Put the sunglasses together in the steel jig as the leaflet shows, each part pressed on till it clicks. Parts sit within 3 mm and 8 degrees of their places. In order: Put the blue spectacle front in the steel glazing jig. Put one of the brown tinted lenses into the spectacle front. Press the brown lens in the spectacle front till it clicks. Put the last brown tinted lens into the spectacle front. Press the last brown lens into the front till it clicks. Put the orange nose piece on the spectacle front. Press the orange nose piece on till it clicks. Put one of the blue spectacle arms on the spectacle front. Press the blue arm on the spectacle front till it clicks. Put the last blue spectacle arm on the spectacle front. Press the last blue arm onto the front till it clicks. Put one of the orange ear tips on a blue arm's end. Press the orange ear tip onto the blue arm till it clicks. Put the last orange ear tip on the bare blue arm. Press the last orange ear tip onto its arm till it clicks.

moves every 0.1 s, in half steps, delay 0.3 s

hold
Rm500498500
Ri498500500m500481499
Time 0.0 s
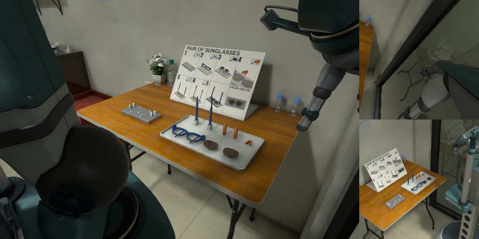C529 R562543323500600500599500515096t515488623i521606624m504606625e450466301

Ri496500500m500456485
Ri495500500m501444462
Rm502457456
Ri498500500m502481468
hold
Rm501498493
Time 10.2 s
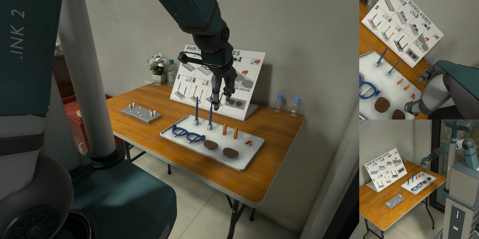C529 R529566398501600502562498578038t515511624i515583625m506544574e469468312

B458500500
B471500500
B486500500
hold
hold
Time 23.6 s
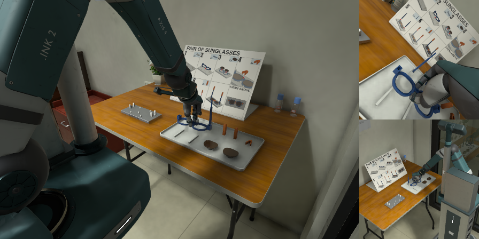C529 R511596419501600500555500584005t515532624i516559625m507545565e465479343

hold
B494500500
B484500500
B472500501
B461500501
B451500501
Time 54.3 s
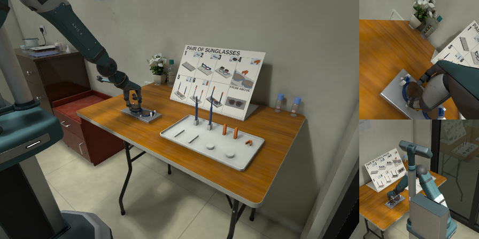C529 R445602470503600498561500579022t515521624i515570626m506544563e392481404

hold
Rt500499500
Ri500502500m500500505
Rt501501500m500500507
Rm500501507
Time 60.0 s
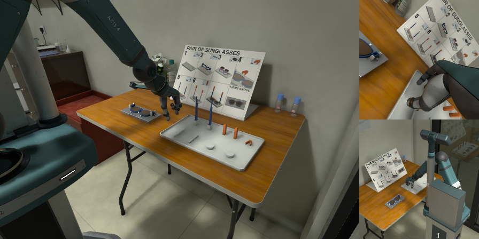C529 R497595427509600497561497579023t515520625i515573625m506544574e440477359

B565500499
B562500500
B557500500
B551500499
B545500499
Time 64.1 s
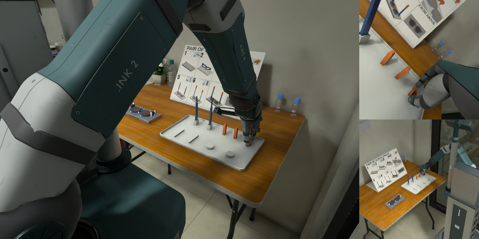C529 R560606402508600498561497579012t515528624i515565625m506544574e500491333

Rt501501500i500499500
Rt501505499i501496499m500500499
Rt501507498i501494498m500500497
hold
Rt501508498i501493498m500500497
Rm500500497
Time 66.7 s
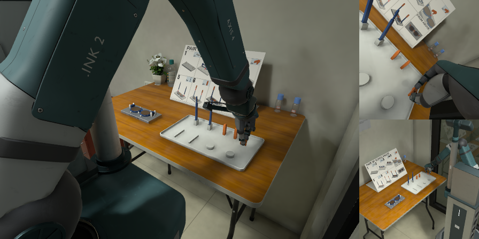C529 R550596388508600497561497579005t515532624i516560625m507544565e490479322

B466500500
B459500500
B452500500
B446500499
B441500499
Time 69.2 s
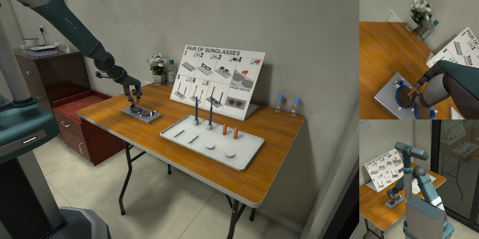C529 R445596472508600497562497579005t515532624i516560625m507544565e386479405

hold
hold
R516504487500504498500
R531508473502506496500
R535510469502508496500
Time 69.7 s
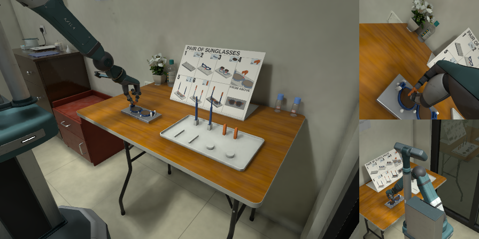C529 R444596472508600497562497579005t515532624i516560625m507544565e384479406

R533508473500508498500
R523512483500504498500
R508516492
hold
R502502498
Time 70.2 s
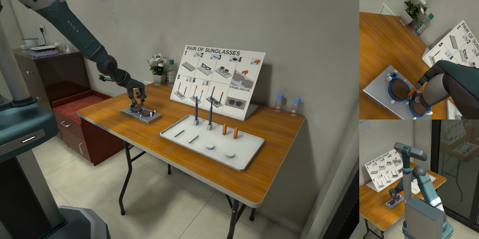C529 R452598466510599497566495575005t515532624i516560625m507544565e387480405

hold
R500500500
hold
hold
R500502500
R500506500
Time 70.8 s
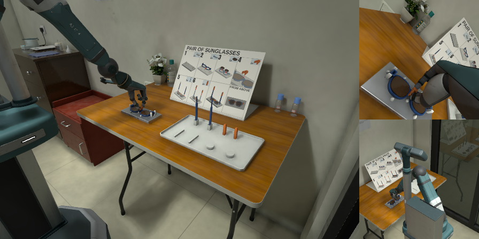C529 R452600466511599497566495575005t515532624i516560625m507544565e389481406

R500510500i501495499m500501499
Rt501503499i500499499m500500502
Rt500497500i499504500m500499505
Rt500493500i499508500m500499504
Rt500493501i499508501m499500507
Rt501493501
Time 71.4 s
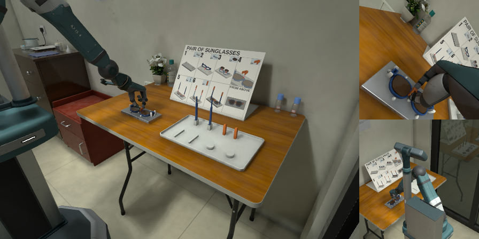C529 R452602466511599497566495575005t515532624i516560625m507544566e389482406

Ri500502500
Rt500494501m500500502
R500498500t500498500
R500486500t500501499
R498476498
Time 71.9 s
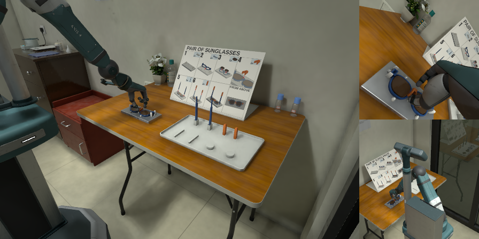C529 R452602466511599497566495575016t515525625i515569626m506544573e389482407

R492482492498500502500
R488494486496500504500
R487500484496500506500
R486498486496500504500
R492498490
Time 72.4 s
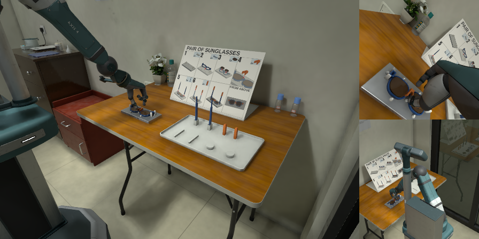C529 R452598465510599497566496575016t516525624i515569625m506543574e387480405

R498500496498500502500
hold
hold
R498502500
R498508500
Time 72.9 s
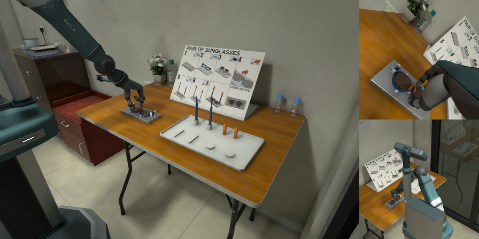C529 R449598462507600494566500575016t516525624i515569625m506543574e386478403

R498514498
R500518498
R498522496
R498528494
R498528494498500502500i500501501
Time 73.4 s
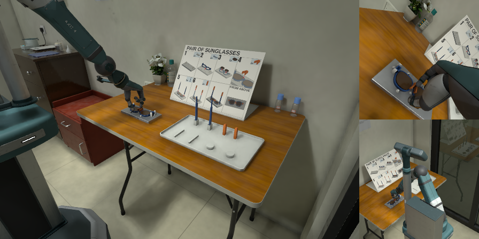C529 R449599462507600494566500575016t516525624i515568625m506543574e387479404

hold
Ri500503502
R496526492
R496524492
R498516496496500504500i500504502
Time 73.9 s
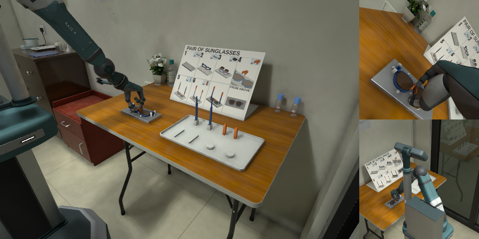C529 R449600463509599496566497575015t516525624i515566624m506543574e387480405

R500506498498500502500
R500496500i500504502
R502484502500500500500
R502466502
R500450500i500498499
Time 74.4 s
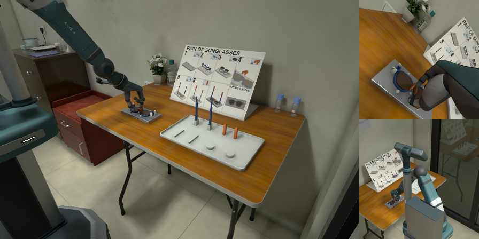C529 R449600462509599496566497575016t516525624i515568626m506543574e387479404

R498430508
R495418520502498502500i500495499
R491428544502496502500t500503500i500493499m500500499
R486448568504496504500t500502501i500498500m500501500
R485462580504496506500t500502500i500497499m500500499
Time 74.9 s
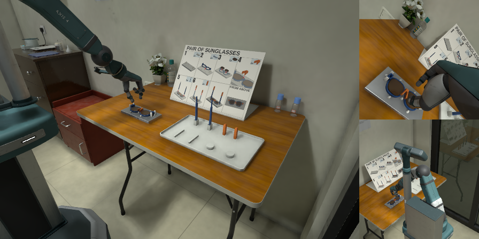C529 R449587464509600497566496575016t516525624i515569626m506543574e382475400

R483468584504496506500i500502500m500500501
R481468583506496504500
R481470581506496504500
R484476566504496504500
R486484548504498502500
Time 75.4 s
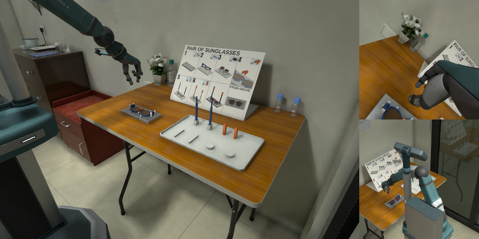C529 R445574483505600500563497577012t516527624i516565625m506543574e378474402

R491492526
hold
hold
R500500500500500500500
hold
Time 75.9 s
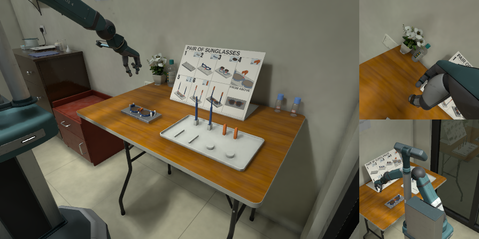C529 R442569496502600503562496579012t516527624i516566625m506544575e378477407

hold
B505500500
B514500500
B525500500
B535500499
R500498500 B544500499
B551500499
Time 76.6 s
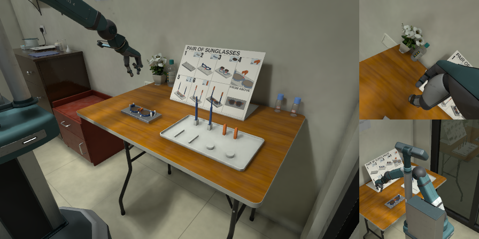C529 R445569494503600503562496579012t516527624i516566625m506544575e380477406

B557500500
B562500499
B566500499
B568500499
B568500499
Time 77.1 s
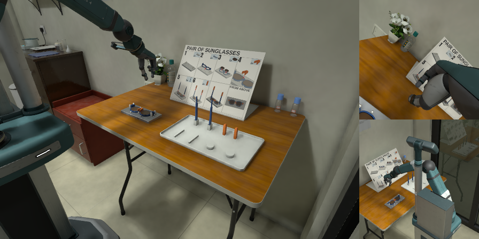C529 R466569477503600503562496579012t516527624i516566625m506544575e400477390

B566500499
B563500499
B558500499
R498500500 B552500500
B545500500
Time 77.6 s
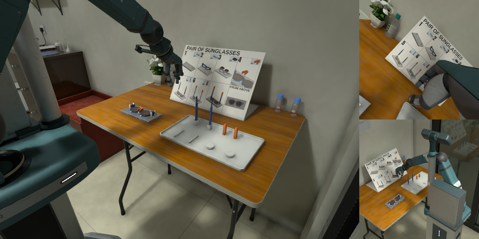C529 R495569453502600503562496578012t516527624i516566625m506544575e428477367

B537500500
B527500499
B517500500
hold
hold
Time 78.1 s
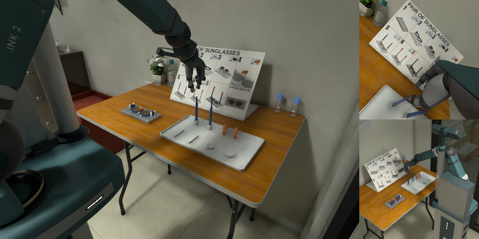C529 R516569437502600504562496578012t516527624i516566625m506544575e451477349

hold
hold
hold
R500500500
hold
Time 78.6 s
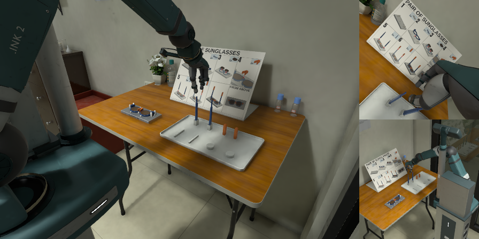C529 R517569436502600503562496578012t516527624i516566625m506544575e452477348

hold
R494514506
R490530510
R490544508500500502500
R494548506
R496550502
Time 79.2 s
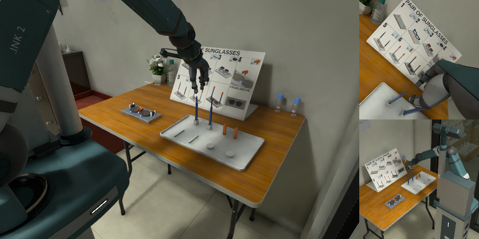C529 R516570436502600504562496578012t516527624i516566625m506544575e452477348

R498546502
R498536500
R498524500
R500512500
R500504500
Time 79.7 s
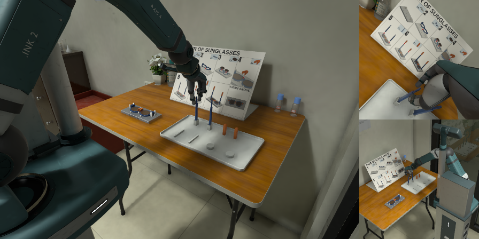C529 R515583438501600504562496578012t516527624i516566625m506544575e455481353

hold
Rt500503500i500495500
hold
Rt499503501i500495500
Rt499503501i500495500
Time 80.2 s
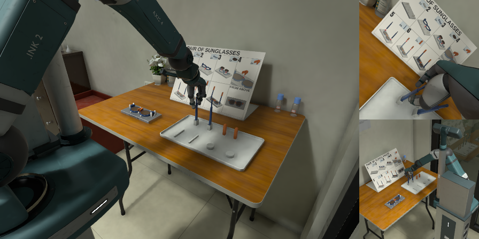C529 R515586438501600504562496578012t516527624i516566625m506544575e456482354

Rt499503500i500495500
Rt500505500i501494500
Rt500506500i501494500
Ri501494500
Rt500502499i500497499
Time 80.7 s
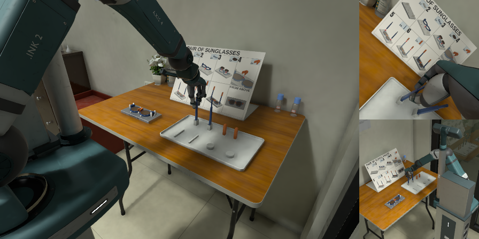C529 R515586438501600504562496578005t515532625i516559626m506544575e456482354

Rt501505498i501494497m500500498
Rt501508497i501491496m500500497
Rt501510497i501493497m500500497
Rt501511497i501491497m500500497
Rm500500497
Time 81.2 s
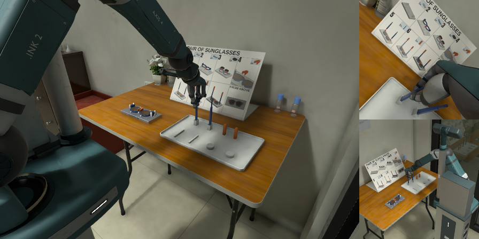C529 R515586438501600504562496578000t515534625i516554626m506544574e456482354

Ri502490497m500500497
R500498500
R500486500m500500497
R500470498
R496460494
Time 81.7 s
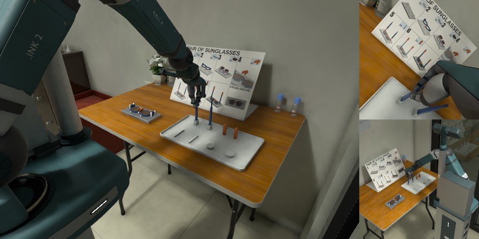C529 R515586438501600504562496578000t515536624i516555626m506544569e456482354

R492460488m500500497
R479468465
R466480445
R464486443m500501498
R473490453
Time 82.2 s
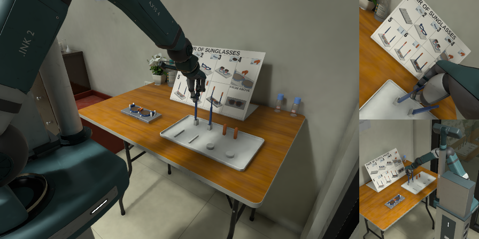C529 R514579436501600504562496578000t515536624i517554626m506544566e454479351

R487496474498500502500
hold
R500500500
hold
R500498500500500500500
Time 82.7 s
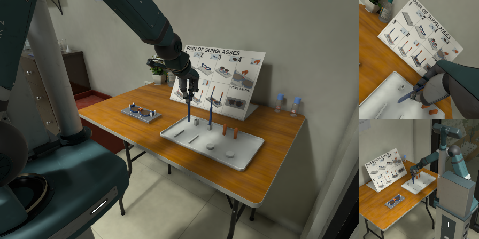C529 R507575424502600503562496578000t515536624i517554626m506545563e447472341

B495500500
R500500500 B486500500
B476500501
B466500501
Rt502509498 B458500501
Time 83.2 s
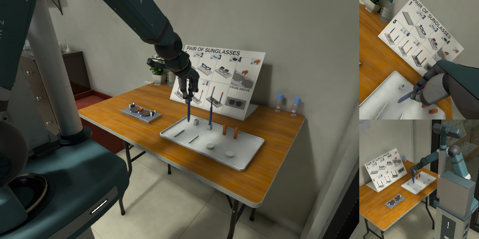C529 R507575425501600503562497578000t515536624i517554626m506545563e446472342

B450500501
B444500501
B438500501
B435500501
B433500502
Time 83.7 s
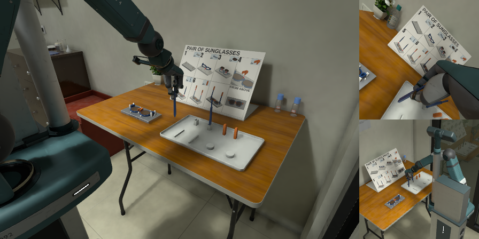C529 R491575437501600503562497578000t515535625i517554626m506545563e431472354

B432500502
B432500501
B435500501
B439500501
B444500501
